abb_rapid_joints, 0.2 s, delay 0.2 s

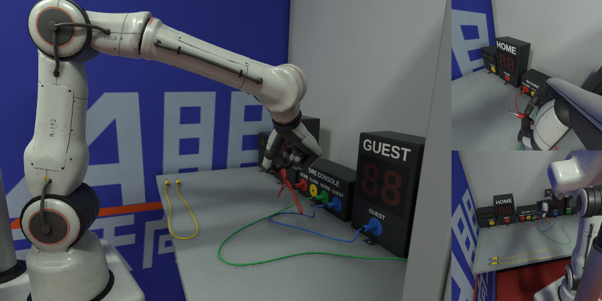R joints 31 2 108 26 67 -59, 570 -107 127, -4 43 -90, 100 -3 -6, 0, tips 25 50 155, 26 78 157, 10 64 90, -14 61 80, -31 59 73. Torso joints 359. Base. Camera -2 -652 363, 58 79 -22, 80 -59 0
MoveAbsJ [31.3,1.9,107.5,25.6,66.6,-58.9], vmax, fine, tool0;
g_MoveTo 0.0;
Set_thumb [24.6,50.3,154.9];
Set_index [26.0,77.9,157.2];
Set_middle [9.6,64.0,89.6];
Set_ring [-14.1,61.2,79.8];
Set_little [-31.1,59.3,72.5];
Set_torso [358.6];
Set_base [0.0,0.0,0.0];

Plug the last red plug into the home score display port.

MoveAbsJ [21.2,-5.7,111.8,18.1,49.9,-22.5], vmax, fine, tool0;
Set_thumb [25.7,58.2,151.0];
Set_index [27.3,70.0,153.2];
Set_middle [9.6,63.7,90.1];
Set_ring [-14.3,61.6,79.4];
Set_little [-30.9,59.4,73.0];
Set_base [0.0,-0.1,0.0];
